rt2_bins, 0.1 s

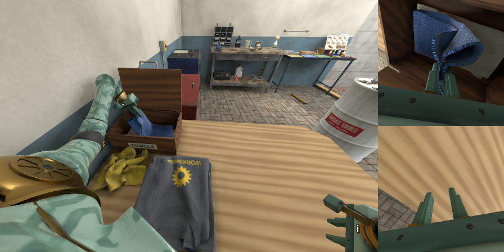R 424 -239 945, 31 2 -95, 95 0 31, 30. L 461 606 980, 34 -27 -90, -43 81 -41, 8. Base. Head 34 40. Camera 134 48 1390, 63 43 -64, 56 -83 0

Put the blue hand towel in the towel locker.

0 128 128 128 128 128 128 184 124 135 118 134 132 128 240 128 128 128 128 128
